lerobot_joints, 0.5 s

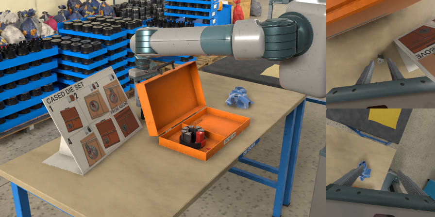R joints 114 79 -98 113 -80 102 -76, 469 -500 1159, 0 0 -100, -94 -35 0, 128. L joints 83 22 -103 64 -89 73 41, 739 180 882, 0 0 -100, 3 100 0, 49. Torso joints 786. Base. Camera -526 1278 1589, 66 -63 -40, -69 -72 0
{"right_j1.pos": 113.7, "right_j2.pos": 79.3, "right_j3.pos": -98.0, "right_j4.pos": 112.5, "right_j5.pos": -80.3, "right_j6.pos": 102.2, "right_j7.pos": -76.3, "right_grip.pos": 100, "left_j1.pos": 82.8, "left_j2.pos": 22.3, "left_j3.pos": -103.3, "left_j4.pos": 63.7, "left_j5.pos": -89.0, "left_j6.pos": 72.5, "left_j7.pos": 40.6, "left_grip.pos": 38, "t1.pos": 786.4, "forward.pos": 0.0, "left.pos": 0.0, "turn_left.pos": 0.0}

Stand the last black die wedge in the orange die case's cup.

{"right_j1.pos": 113.7, "right_j2.pos": 79.3, "right_j3.pos": -98.0, "right_j4.pos": 112.6, "right_j5.pos": -80.3, "right_j6.pos": 102.2, "right_j7.pos": -76.3, "right_grip.pos": 100, "left_j1.pos": 80.7, "left_j2.pos": 21.4, "left_j3.pos": -103.6, "left_j4.pos": 61.5, "left_j5.pos": -89.6, "left_j6.pos": 71.1, "left_j7.pos": 39.1, "left_grip.pos": 7, "t1.pos": 786.4, "forward.pos": 0.0, "left.pos": 0.0, "turn_left.pos": 0.0}
